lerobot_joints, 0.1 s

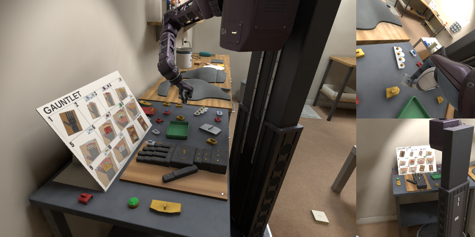R joints 59 69 -117 122 82 -68 -122, 161 -265 110, 0 -1 -100, -100 10 0, 0, tips 12 28 105, 14 42 105, 6 37 54, -8 34 49, -18 34 45. Torso joints 831. Base. Camera 465 569 478, -27 -84 -47, -95 30 2
{"j1.pos": 59.3, "j2.pos": 68.8, "j3.pos": -117.4, "j4.pos": 121.6, "j5.pos": 82.1, "j6.pos": -68.0, "j7.pos": -121.8, "grip.pos": 0, "thumb_x.pos": 12.2, "thumb_y.pos": 28.4, "thumb_z.pos": 104.9, "index_x.pos": 14.3, "index_y.pos": 42.0, "index_z.pos": 105.1, "middle_x.pos": 5.5, "middle_y.pos": 37.4, "middle_z.pos": 54.1, "ring_x.pos": -8.5, "ring_y.pos": 34.2, "ring_z.pos": 49.5, "little_x.pos": -18.0, "little_y.pos": 33.8, "little_z.pos": 44.6, "t1.pos": 831.5, "forward.pos": 0.0, "left.pos": 0.0, "turn_left.pos": 0.0}

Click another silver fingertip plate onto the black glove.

{"j1.pos": 57.6, "j2.pos": 66.0, "j3.pos": -112.9, "j4.pos": 120.1, "j5.pos": 88.7, "j6.pos": -60.5, "j7.pos": -109.0, "grip.pos": 0, "thumb_x.pos": 13.4, "thumb_y.pos": 38.2, "thumb_z.pos": 102.2, "index_x.pos": 15.0, "index_y.pos": 37.5, "index_z.pos": 103.2, "middle_x.pos": 5.5, "middle_y.pos": 36.9, "middle_z.pos": 54.6, "ring_x.pos": -8.7, "ring_y.pos": 34.4, "ring_z.pos": 49.3, "little_x.pos": -17.7, "little_y.pos": 33.9, "little_z.pos": 44.4, "t1.pos": 831.5, "forward.pos": 0.0, "left.pos": 0.0, "turn_left.pos": 0.0}
